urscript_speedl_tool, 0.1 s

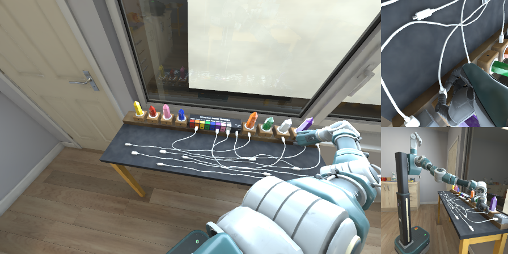R 633 637 460, 47 72 51, -86 51 8, 1, tips 21 35 107, 19 57 107, 7 45 63, -11 43 56, -22 42 51. Base. Head -35 48. Camera 694, 0 74 67, 100 0 0

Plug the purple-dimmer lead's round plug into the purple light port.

speedl(in_tool([-0.009, 0.005, 0.003, 0.00, 0.01, -0.04]), a=5)
rq_move(255)
set_thumb([0.004, 0.004, -0.015])
set_index([0.000, 0.000, 0.000])
set_middle([0.000, 0.000, 0.000])
set_ring([0.000, 0.000, 0.000])
set_little([0.000, 0.000, 0.000])
set_base([0.000, 0.000, 0.00])
set_head([0.00, 0.00])
